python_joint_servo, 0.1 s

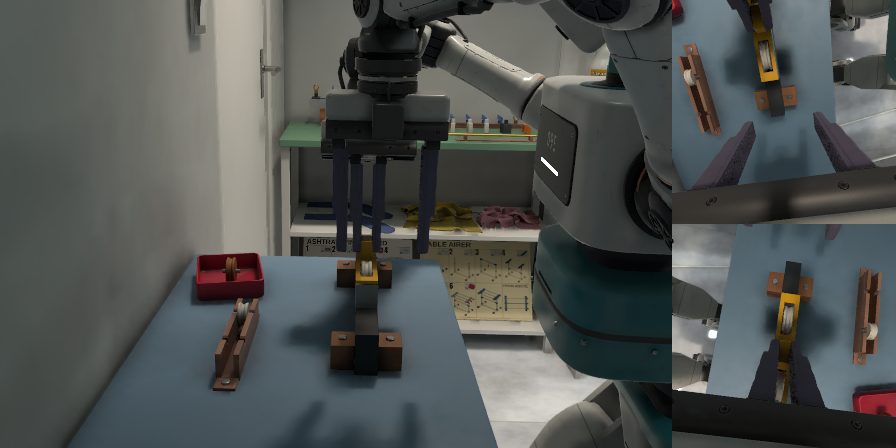R joints 118 31 -102 110 121 -63 -19, 381 5 891, -2 40 -92, 100 5 0, 14. L joints 146 35 -120 113 -47 82 -25, 359 145 943, 0 0 -100, -100 -5 0, 80. Torso joints 196. Camera 354 884 1188, 7 -95 -29, -100 -8 1
right.servo_j([2.058, 0.539, -1.773, 1.927, 2.109, -1.097, -0.331])
right.gripper.move(0.014)
left.servo_j([2.540, 0.604, -2.095, 1.968, -0.823, 1.423, -0.430])
left.gripper.move(0.080)
torso.move(0.196)

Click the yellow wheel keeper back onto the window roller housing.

right.servo_j([2.029, 0.534, -1.795, 1.939, 2.071, -1.069, -0.323])
right.gripper.move(0.000)
left.servo_j([2.535, 0.603, -2.097, 1.962, -0.824, 1.423, -0.434])
